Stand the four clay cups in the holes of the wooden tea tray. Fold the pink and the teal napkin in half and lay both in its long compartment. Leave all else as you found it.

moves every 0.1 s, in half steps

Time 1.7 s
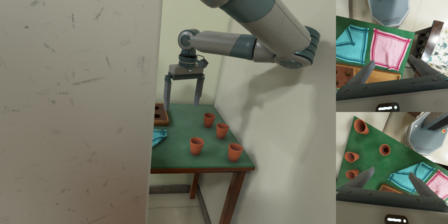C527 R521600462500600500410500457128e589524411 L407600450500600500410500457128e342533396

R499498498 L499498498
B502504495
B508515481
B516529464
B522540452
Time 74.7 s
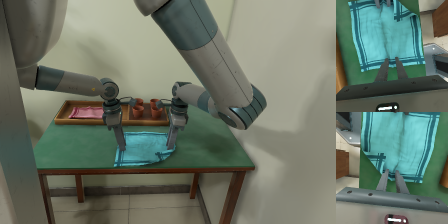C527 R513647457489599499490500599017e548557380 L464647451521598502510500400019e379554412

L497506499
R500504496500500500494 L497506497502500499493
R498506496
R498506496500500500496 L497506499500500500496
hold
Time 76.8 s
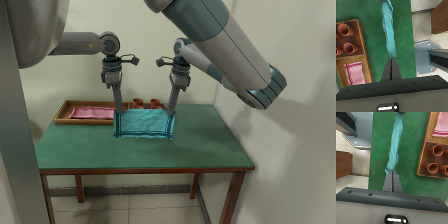C527 R508606462488599502490497599002e557545387 L459606457513599504511503401002e369538427

R414480600513500501500 L412480601514500503500
R410492608516500502500 L408494609516500502500
R410498608518500501500 L408500609516498502500
R409500611518500501500 L408500609516498502500
R408502609518500501500 L408502607516498502500
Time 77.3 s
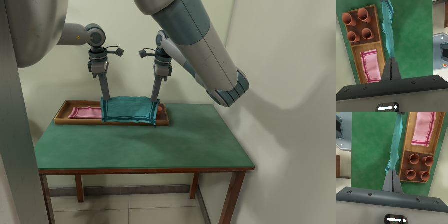C527 R490604484486598511490488599002e542553404 L441604480511598514511513401002e358532431

R409502611518502501500 L406502608516498502500
R408502609518502501500e413514577 L406502608518498501500e464486506
R409502611518502501500 L406502608518500501500e467488505
R408502609518500501500 L408502609518500501500
R408502609518500501500 L407500610519500503500
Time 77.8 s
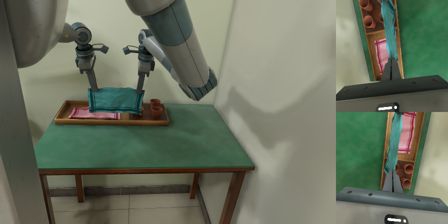C527 R472605508486597522491477597002e524556420 L422605502510596525512523403002e349529433

R408502609518500501500 L408500609517498504500
R408502609518502501500 L408500607516498502500
R408500609518502501500 L408502607518498501500
R410502608518502501500 L408500607518498501500
R413500605518500501500e402472562 L411500604518498501500
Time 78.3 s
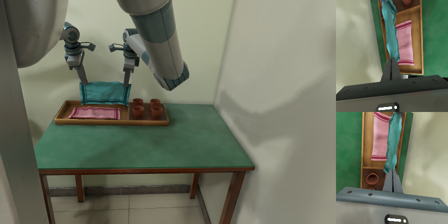C527 R453606531484593532492466594002e503554434 L404606525508593535512534407002e348525435

R418502596518500501500e409468557 L418500596516498502500
R435500579515500500500 L434500577514500503500
R454500556 L451498555
R474498530 L471496529507500501500
R487498512504500500500
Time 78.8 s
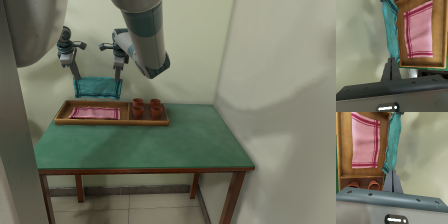C527 R440606546484590540492459591002e489549443 L391606541507590542512541410002e353522437

hold
hold
hold
hold
hold
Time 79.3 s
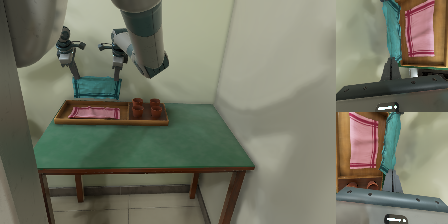C527 R440606547484590541492458590002e489549442 L390606542507590543512542410002e353522437

hold
hold
hold
hold
hold
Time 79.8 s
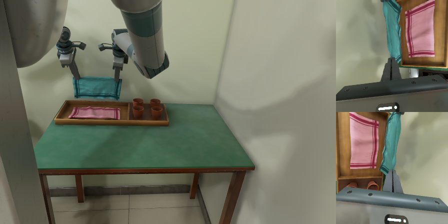C527 R440606547484590541492458590002e489549442 L390606542507590543512542410002e353522437

hold
L498496494
hold
hold
hold
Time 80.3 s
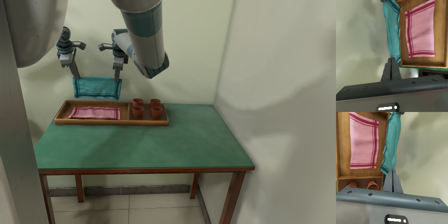C527 R440606547484590541492458590002e489549442 L391606542507590543512542410002e353522437

hold
hold
R501512491500502500500 L498510486
R501528482 L500526478
R504546472 L500544470
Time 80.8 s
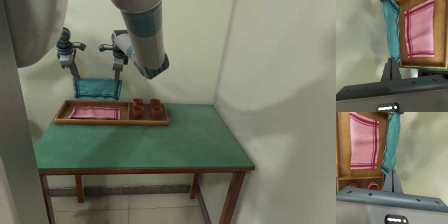C527 R440608546484590540493458590002e489550442 L391608541507590543512542410002e353523436

R505554465 L500552463
R507554454 L504552451
R508546445 L504546440501500502500
R508538434 L505536433
R506532430e529534456 L505532427
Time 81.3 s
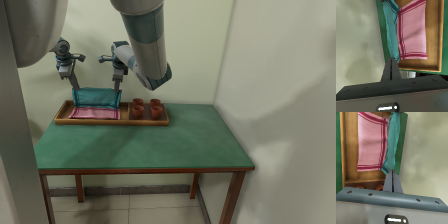C527 R441619537484590541493458590002e492557434 L392619532507590543512543410002e347530432

R506534430e527532456 L503534429
R508538434e524530458 L504540431
R507546439e517528458 L505546438
R506550441e513528458 L504552440
R505554444e509526459 L502554443
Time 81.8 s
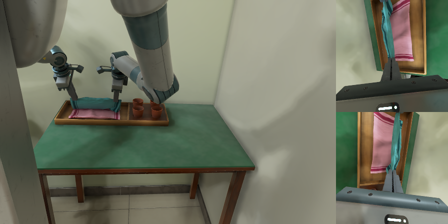C527 R443627524484590541493458590002e498564423 L393627519507590543512543410002e339537426

R506554446e507524460 L503556445
R504556446e506524463 L501554445
R505554448e506522463 L502554447
R504550453e504520468 L503548454
R504538462500502500522 L501540461500498500522
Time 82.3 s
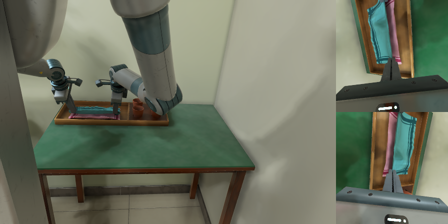C527 R444639514484590541493458590002e500569415 L394639508507590543512542410002e337544420

R502522473 L500522474
R499504487 L500504485
R498496494
hold
hold
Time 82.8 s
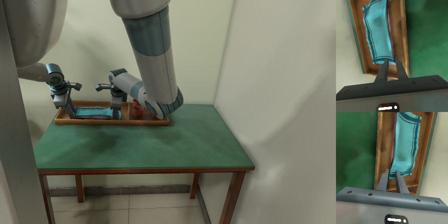C527 R444642511484590541494458591024e501570412 L394641505506590543513542410024e337546418

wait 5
L500498500
hold
hold
hold
R500482494502498499500 L500482496
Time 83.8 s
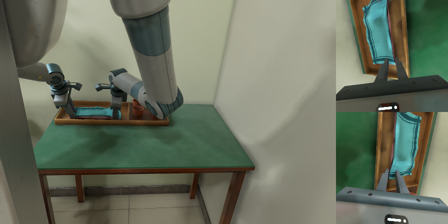C527 R444641511484590541494458591024e501570412 L394641505506590543513542410024e337546419

R501464491502498499505 L501464491500502500505
R502438484 L500438485
R503418475499498498510 L499420477497502499510
R504408457492498497500e530488505 L502412458491500499500
R508410436485498495514e532486509 L502410436485500500514e454470504
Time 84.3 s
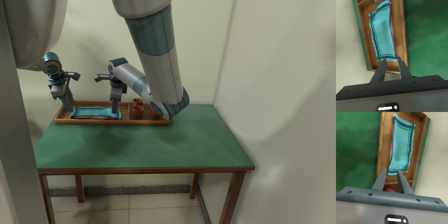C527 R445628506485591539492459591052e505570411 L395628501507591541512540409052e329542419

R516420413475500493500e531486507 L502420410475502502500e458474504
R519430395470500491512e526488505 L501430392468502502512e462474503
R521438388468500490500e521490504 L500438385467502503500
R521444392468498490505 L502446389467500503505
R517456411473498492500 L501458409471500503500
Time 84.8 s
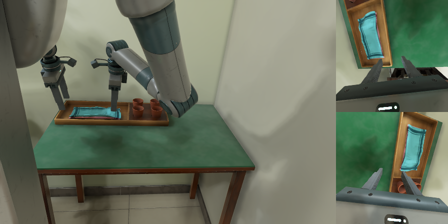C527 R449614486490597521490478597070e511567411 L395614480506597522511521403070e321537419

R512468435478500494500 L501468433479500502500
R507482460 L501482461486500502500
hold
L499496492
hold
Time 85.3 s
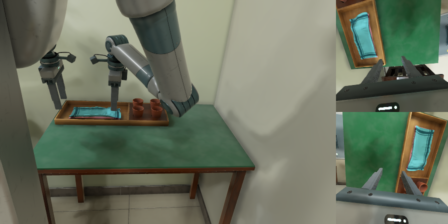C527 R450611480492599514490486598070e512567411 L395611474505599514511514402070e320535420

hold
hold
R499506498e500506504 L499506498e500510500
R499522498e500520504 L499522498e500524500
R499540498e499538503 L501542497e502540499
R499556498e498550501 L501556497e502552499
